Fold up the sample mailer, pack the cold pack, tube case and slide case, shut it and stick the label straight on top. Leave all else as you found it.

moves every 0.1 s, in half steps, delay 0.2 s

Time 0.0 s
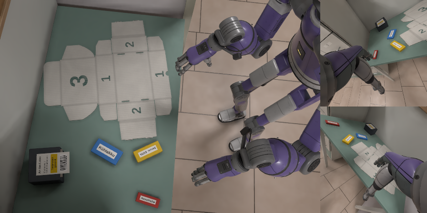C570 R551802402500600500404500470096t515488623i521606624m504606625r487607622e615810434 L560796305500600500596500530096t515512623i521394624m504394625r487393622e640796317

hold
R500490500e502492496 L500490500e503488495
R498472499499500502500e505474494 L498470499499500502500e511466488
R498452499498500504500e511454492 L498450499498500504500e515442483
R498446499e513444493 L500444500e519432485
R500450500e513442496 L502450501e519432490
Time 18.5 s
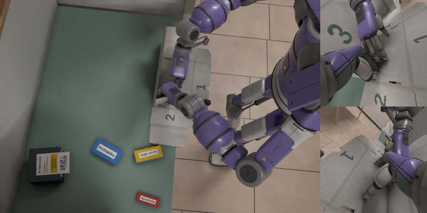C570 R538836405489599499486497401096t515488623i521606624m504607625r488607622e599781476 L526835384477597500542510410000t516468623i521456623m505453625r487451622e591782303

R527500500498516495500t500512502i500487502m500490501r500492500e505478530 L497526492502500492500t500494499
R549472496491530495500t501513502i501485501m501487501r500488500 L496528491505500487500
R566460489481544497500t503511500i501487500m501488500r500488500 L496528491507500483500i500501500
R569466489476554499500t501509500i500489500m500489500r500488500 L496530491507502483500
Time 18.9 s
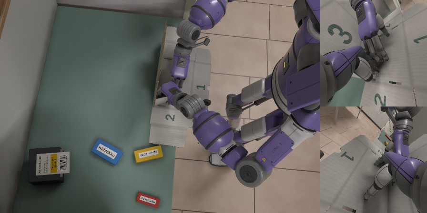C570 R540836406490600499482497402094t512492624i520599625m503603625r488603622e596774483 L526835384479598501542510410000t515468623i520456623m504453625r487451622e591781303

R572478488472554501500t500509500i500488500m500489500r500488500 L496530491507502483500
R573484486468552506500t500511500i500488500m500488500r500488500 L496532491507500481500
R576496488464546513500t500510500i500495500m500488500r500488500e654524494 L496532491506500480500
R578506489462540521500t500509500i500495500m500495500r500495500e665514478 L496534491505500482500e484494505
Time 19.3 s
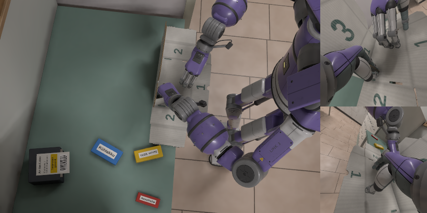C570 R554828403488598486449482416064t515506625i521583626m504588626r488587622e615777490 L526835384489599506541510409000t515468623i520455624m504453625r487451622e587779303

R568528490465536524500t500502500m500494500r500495500e674516444 L497532492504500488500
R559554490469534525500t500502500
R509562500480526517500i500498500m500498500
R448548509491516509500t501507499i500496499m500498499
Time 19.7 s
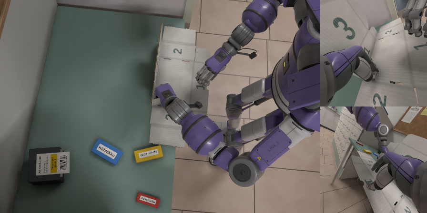C570 R569829400469589467431455443045t515517625i521575626m504577626r488577622e648782485 L526835383498599510541510409000t515468623i520455624m504453625r487452622e584777303

R436504510t500503500i500501500m500499500
R464460504500504500500i500501500
R474436498505508487500
R460438495508516472500 L505532494
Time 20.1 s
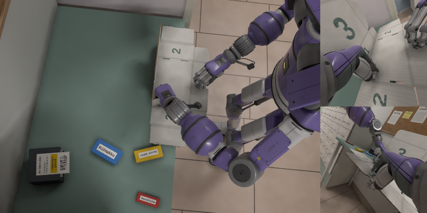C570 R564836401457582463429444458040t516518625i521572625m504574625r488575622e657787473 L525835383498599510541510410000t515467623i521454624m504453625r487452622e583777303

R445454498509524462500t500506499e442528477
R439470500508532459500t500508499e435540452
R436482503505536460500t500510499e431544433
R431494507500540462500t500510499e431542421
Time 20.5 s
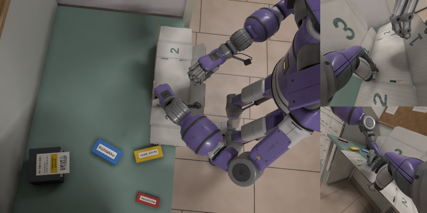C570 R557825401467590471417458464045t514513625i521574625m504574626r488575622e650789472 L525835383499599510542510410000t515467623i521454624m504453625r487452622e583777303

R429508510498536474500t501511499e439528432
R429522510497528485500t501512499e448518448
R449522507498516495500
Rt501509499
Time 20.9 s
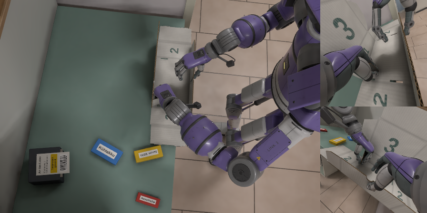C570 R545824403485596478402482488043t515516624i521574625m504574626r488575622e637797458 L525835383499599510542510410000t515467623i521454624m504453625r487452622e583777303

R493504501500502500500
hold
R496502500
R487502502500494500500
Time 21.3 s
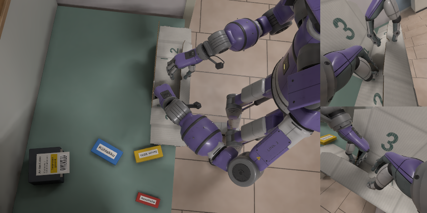C570 R539826404486597478401484495039t515520624i521574625m504574626r488575622e633798454 L525835383499599510542510410000t515467623i521454624m504453625r487452622e583777303

R478502507500490500500
R480502508500492500500
hold
hold
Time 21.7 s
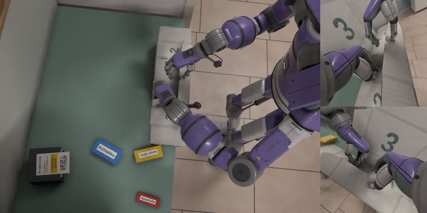C570 R537826405487597477402484491039t517520624i521574625m504574626r488575622e631798456 L525835383499599510542510410000t515467623i521454624m504453625r487452622e583777303

R526490502505482507500t498506499i500501500m500502500r500501500 L505532494500500491500
R556478509509468514500t498499499i500507500m500507500r500506500 L505532494503500486500
R565488531511474526500t497490500i500512500m500512500r500512500
R555506554513488536500t497479500i500516500m500516500r500516500
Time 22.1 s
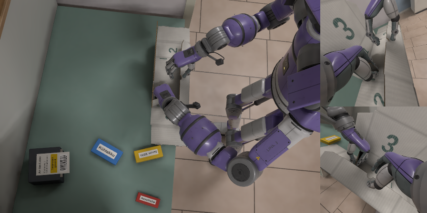C570 R540824405485597478403481483036t517523624i521574625m504575626r488575622e631797459 L525835383501599511542510410000t515467623i521454624m504453625r487452622e583777303

R547516565512496538500t498475500i500516500m500516500r500516500
R538516570510498532500
R524516576506500519500t501492500
R510516580503500506500t501500500
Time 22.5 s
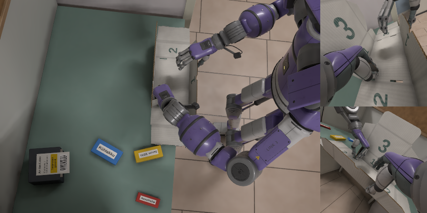C570 R550825417463592484412460473078t514500624i521593626m504593626r488594622e649790472 L525835383502599512542510410000t515467623i521454624m504453625r487452622e582777304

R500514581 L506532492499500493500
R492512579
R468496558
R441480528
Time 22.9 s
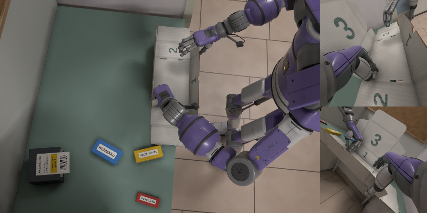C570 R552827434458590486415456472084t515497624i521596625m504596626r488596622e657781481 L525835383503599513541510409000t515467623i521454624m504453625r487452622e582777304

R424474499
R424478476
R437480452503502495500
R455484434504506488500t500503501e436542458
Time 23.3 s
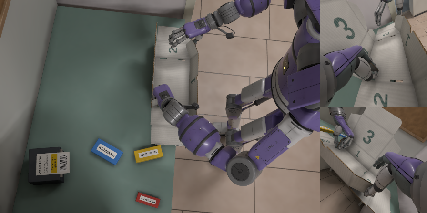C570 R541824438458590486415456472085t515496624i521596625m504596626r488596622e647779489 L525835383503599513541510409000t515467623i521454624m504453625r487452622e582777304

R475492422505512478500e443548436
R494506420508518468500e448550419
R516520427508518463500t502503501e462544417
R531532440507516465500t502502500e478536425
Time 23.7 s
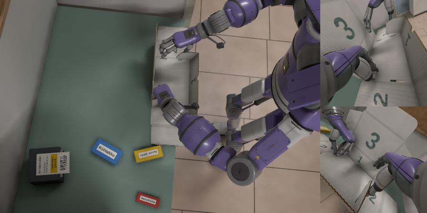C570 R533822425469595491409467476084t514497624i521596625m504596626r488597622e633787480 L525835383503599513541510409000t515467623i521454624m504453625r487452622e582776304

R528528463506512476500t503501500e492522451
R511512488
R484486523498494512500t502498500
R465470554493486530500
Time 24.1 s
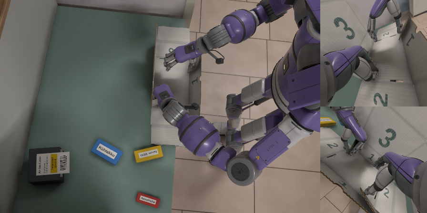C570 R539827415488599498402488485081t515500625i521596625m504596626r488597622e628795465 L525835383503599513541510409000t515467623i521454624m504453625r487452622e582776304

R475472579492492528500t500498500 L507532495498498495500
R492486593493502514500
R507496599494512503500t499499500
R514500591497516496500
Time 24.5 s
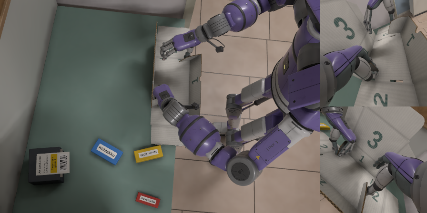C570 R535821427472596493406472480083t516498625i521596625m504596626r488597622e631790475 L525835383503599513541510410000t515467623i521454624m504453625r487452622e583776304

R511502557500512496500
R502502522
hold
R496500500500500500500
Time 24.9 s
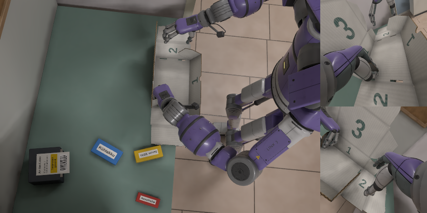C570 R537821442473596493405472489084t515497625i521596625m504596626r488597622e638783485 L525835383503599512541510410000t515467623i521454624m504453625r487452622e582776304

hold
hold
R498502499
hold
R496504498
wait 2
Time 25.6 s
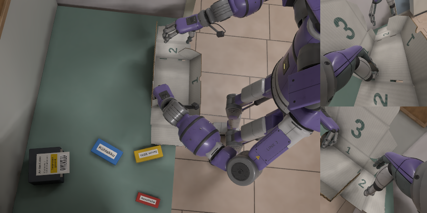C570 R537821442473596494405472489084t515497625i521596625m504596626r488597622e638783485 L525835383503599512541510410000t515467623i521454624m504453625r487452622e582776304

R497502501
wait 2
R487506525499512481500
R477510549497522462500
R469510560496526455500
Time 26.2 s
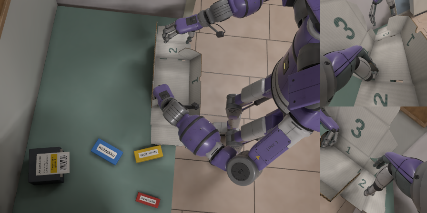C570 R537822442474596494404473490084t515497625i521596625m504596626r488597622e638783485 L525835383503599512541510410000t515467623i521454624m504453625r487452622e582776304

R466512557496526455500
R440512534494518463500
R415512508487510473500
R435508482478506486500
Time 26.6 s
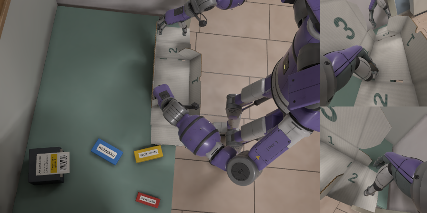C570 R531824454504600493400504509084t515497625i521596625m504596626r488597622e624782487 L525835383503599512541510410000t515467623i521454624m504453625r487452622e583776304

R479506467471504499500
R514504464475500505500
R530504468478498507500
R550502474494494508500
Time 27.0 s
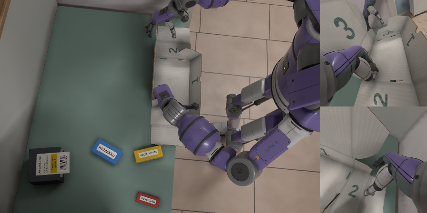C570 R522825449511596476402514510084t515498625i521596625m504596626r488597622e611783481 L525835383503599513541510410000t515467623i521454624m504453625r487452622e583776304

R566502473510492507500
R559502456519494507500
R543504435521496507500
R519506420520498508500
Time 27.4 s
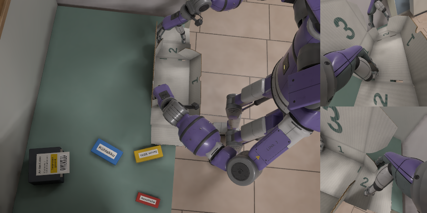C570 R533825443507597476401509506085t515498625i521598625m504596626r488597622e622785483 L525835383503599512541510410000t515467623i521454624m504453625r487452622e583776304

R501506415520498513500i501498500
R479508419517500515500
R465508428511500517500t501502500i501498500
R469508452507500513500t501507501i500497501m500498500
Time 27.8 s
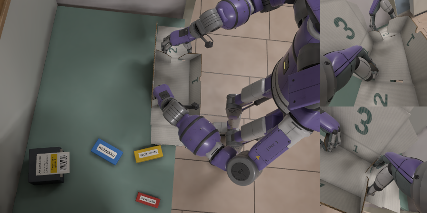C570 R537826428499600491400499506083t514497625i520595625m504596626r488597622e624790474 L525835383503599512541510410000t515467623i521454624m504453625r487452622e582776304

R482504486503498506500t501508501i500496501m500497500
R504502545501496503500t501505500i500498500
R522500597500494504500t501500500i500501500m500501500e544464588
R537498612503490520500t500497500
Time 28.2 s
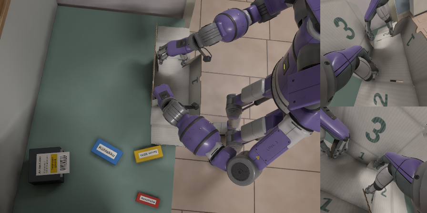C570 R532827421491599495400491505073t515504626i521591626m504593626r488597622e621794465 L525835383503599513541510410000t515467623i521454624m504453625r487452622e582776304

R542494605505488539500t500493499i500504500m500503500
R548494590505486552500t500494499
R549498580504486556500
R552516572501486555500
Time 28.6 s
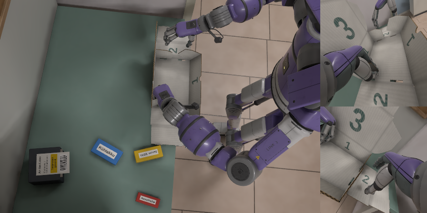C570 R539826444472596496404472498079t515501625i521594626m504595626r488597622e637785483 L525835383503599512541510410000t515467623i521454624m504453625r487452622e582776304

R556538570498486551500
R540552548498490535500
R513560523499496515500
R477544506
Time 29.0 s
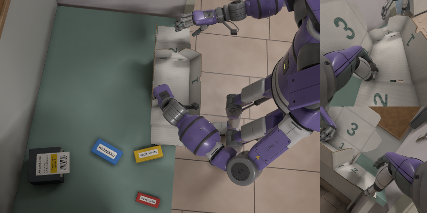C570 R549829458439579491422439488083t515498624i521595626m504596626r488597622e663780478 L525835383503599513541510410000t515467623i521454624m504453625r487452622e582776304

R456524502
R461508502
R481502501
hold
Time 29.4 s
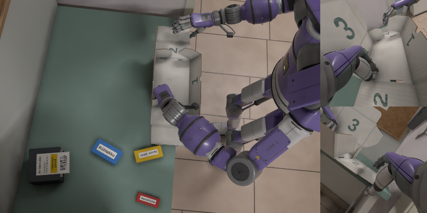C570 R544836460436576490424436488083t515498624i521595626m504596626r488597622e661786471 L525835383503599513541510410000t515467623i521454624m504453625r487452622e582776304

hold
hold
Lt502490497i499507497m500504498r501502499
Lt502487496i499508496m500505498r501503499
Re501506489
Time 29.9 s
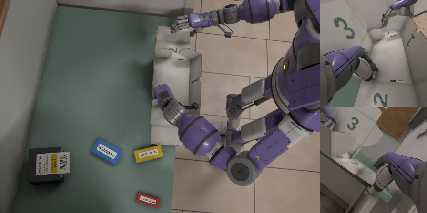C570 R543836460437577490424436488083t515498624i521595626m504596626r488597622e659786472 L525835383503599512541510410000t515467623i521454624m504453625r487452622e582776304

R497476501496500503500
R498436504490498506500 L506528492
R493408501487502507500
R485402490488506505500
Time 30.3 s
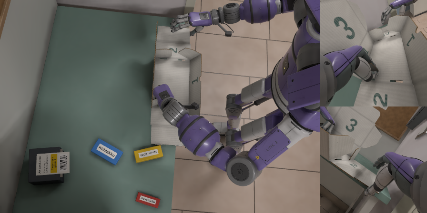C570 R543832460436576488425435489083t515497624i521595626m504596626r488597622e660786471 L525835383503599513542510410000t514467623i520454624m504453624r488452622e582777304

R483406473492510503500
R485410456493510501500t499502500
R488422440495508497500t500503500
R490430425496510495500
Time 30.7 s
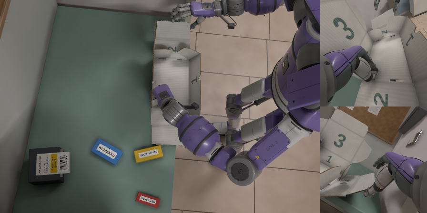C570 R541812457433573486427432498085t515496624i521595626m504596626r488597622e662781479 L525835383503599513542510410000t515467623i520454624m504454624r488453622e582777304

R486452414497512489500t501503501
R484476406494512481500
R479498406493512469500t501502501
R476520416493510458500
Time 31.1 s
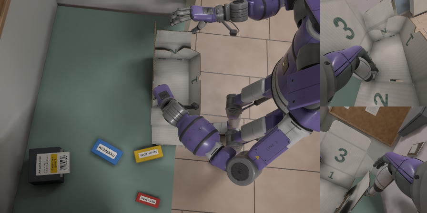C570 R539799441436576489423436506083t514498624i521595626m504596626r488597622e657783479 L525835383503599513542510410000t515467623i520454624m504453624r488453622e582777304

R477532432493506449500
R478538450494504447500t503501500
R482536470491502448500e407512472
R484534483490502445500t506499500e411502481
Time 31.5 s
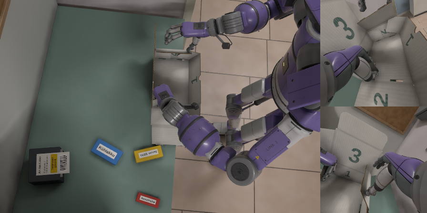C570 R536803424461591488408463514081t511500625i521595626m504596626r488597622e638793468 L525835383503599513542510410000t515467623i520454624m504454624r488453622e582777304

R508528489494502454500t506498500
R545520487501504469500t506497500
R574518489506504489500
R583516492507504513500t503497500
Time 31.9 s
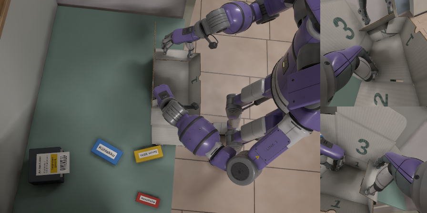C570 R537810420494599484401497516081t515500625i521595626m504596626r488597622e621795463 L525835383503599513542510410000t515467623i520454624m504454624r488453622e582776304

R574520496508502533500t498499500
R556524497508500545500t497500500
R535524498510500550500i501497500e618472516
R523526499511500553500i501496500e602470508
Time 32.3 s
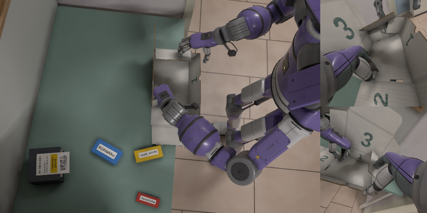C570 R552813419481598489403484518085t517497625i521598625m504596626r488597622e638795464 L525835383503599513542510410000t514467623i520454624m504454624r488453622e582776304

R506524497509498548500e565478500
R483518498508496533500
R476512499505498521500i500496501
R483506498
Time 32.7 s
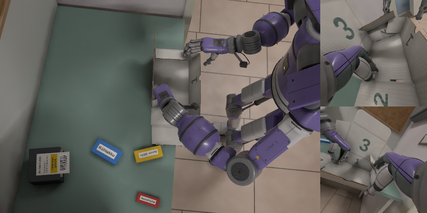C570 R555817419450586495414451516084t515497625i521596625m504596626r488597622e658789466 L525835383503599513542510410000t515467623i520454624m504454624r488453622e582777304

hold
hold
R491502500499498497500i501500500
R462500496498498490500t500501500
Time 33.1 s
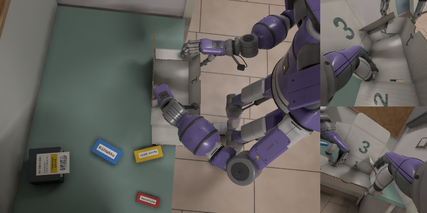C570 R552818419444583496418445515083t515497625i521594626m504596626r488597622e658790464 L525835383503599513542510410000t515467623i520454624m504454624r488453622e582776304

R435498491498498478500i501501500
R439506484501490467500t500502500
R460518481505480460500i501501500
R476526485508478455500t501503500i501501500e402498528
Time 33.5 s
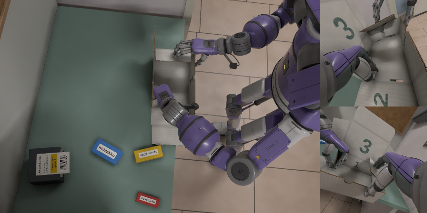C570 R544818418453588494412454515085t514496624i521595625m504596626r488597622e650793464 L525835383503599513542510410000t515467623i520454624m504454624r488453622e582776304

R483528489512480455500e406496516
R486522493521480459500t501504501i500501500m500499500
R491518495529478466500t501504501i499500500
R495520502533476467500i499500500r500499500
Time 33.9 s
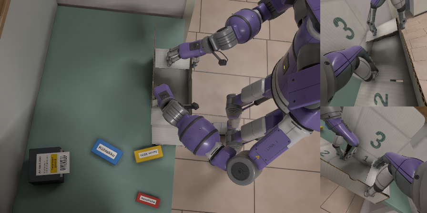C570 R540823415483598497402483498085t515496624i522596625m504597626r488597622e629793468 L525835383503599513542510410000t515467623i520454624m504454624r488453622e582776304

R497524510533476467500t499504501
R496526521533474467500t499504501r500498500
R500526527529472470500t498504501
R504522531524466481500
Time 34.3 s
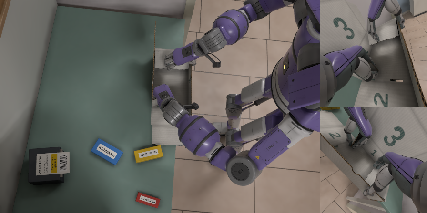C570 R541826416504598519402508480084t517497624i521596625m504596626r488598621e614792466 L525835383503599513542510410000t515467623i520454624m504454624r488453622e582776304

R508518531515460492500t496506500r499497501
R511514531506454501500t495506500
R510510528504450505500
R505512525507450508500t496502500r500496501
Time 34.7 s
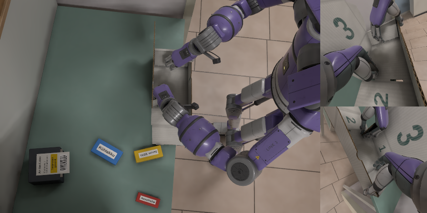C570 R542829422506593535412522457082t517499625i521596625m504596626r488598621e608789470 L525835383503599513542510410000t515467623i520454624m504454624r488453622e582776304

R498512521512454511500
R492512520515456515500t496500500r500496500
R489510521517454515500
R484502523513454518500t497500500
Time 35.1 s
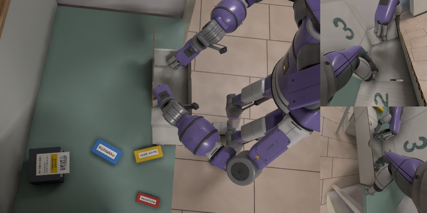C570 R543830426486590540431520431081t515500624i521596625m504596626r487597622e612784481 L525835383503599513542510410000t515466623i520454624m504454624r488453622e582776304

R478492525511454522500t498500500
R474486525510456523500t500499500
R476486521509458523500t502498500r500501500
R485492515506474514500t503498500r500502500
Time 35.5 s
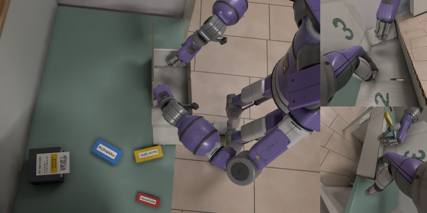C570 R538829430460583540454519413082t512500624i521596625m504597625r487594622e613777489 L525835383503599513542510410000t515466623i520453624m504454624r488453622e582776304

R494498508t502499500
Rr500502500
Ri500497501
R495502502502498501500t500502500i500498501m500498500r500497500 Lt502484495i500511496m501506498
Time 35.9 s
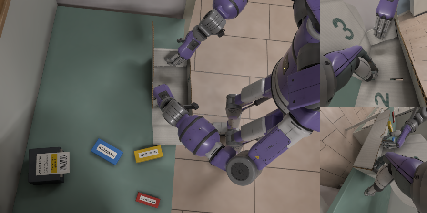C570 R535828433447578535466519408084t515498624i521598625m504596626r487596622e613772494 L525835383503599513542510410000t515466623i520453624m504454624r488453622e582776304

R486504502502486505500t500508500i500498500m500492500r500491500 L508530493t504473489i499517492m502509496r501504498
R476508503499474511500t500512500i499499500m500488500r500488500 L508534493t504469486i497519490m502510495r501505497
R469512504500466513500t500511500i499500500m500493500r500488500 Lt504468485i496519489
R466512505499466515500t500511500i500501500m500503500r500488500 Li497519489
R467512503499466515500t500510500r500488500
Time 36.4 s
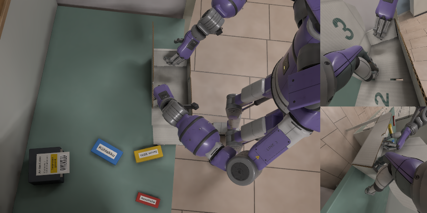C570 R533828432441575530474518405074t515505625i521597625m504590625r487588622e613770496 L525835383503599513542510410000t515466623i521454624m503454624r488454621e582776304

R469510504498468512500t500510500r500488500
R478506500495480504500t500509500r500501500
R486504497492492494500t500509500
R493506492489498487500t500509500
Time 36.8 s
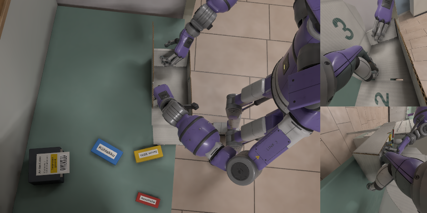C570 R526829432428569513497515401064t515517625i521599625m504593625r487575622e608764499 L525835383503599513542510410000t515466622i521454624m503454624r488454621e582776304

R493506492489500487500t500509500
R496504495492502494500t500500499i500496501m500499500r500512500
R497502501t501500499i500494501m500498500
R498502504498500499500t501502499i500491501m500495500r500506500
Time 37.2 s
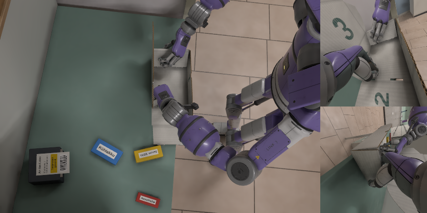C570 R525830431432573505501508400053t515528625i521599625m504593625r487578622e602760499 L525835383503599513542510410000t515466622i521454624m503454624r488454621e582776304

R497502505
R496502507498500499500t500503499r501499500
R496502507r500499500
R496502507497500501500
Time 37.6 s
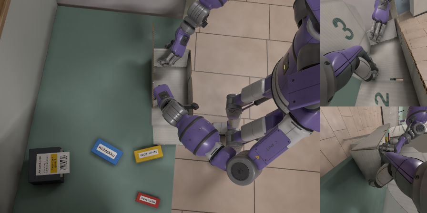C570 R525831431433574504500506400047t516530624i521594626m504589625r487587622e602759499 L525835383503599513542510410000t515466622i521454624m503454624r488454621e582776304

R499504506m500499500
R499504506
R497502505498500499500
hold
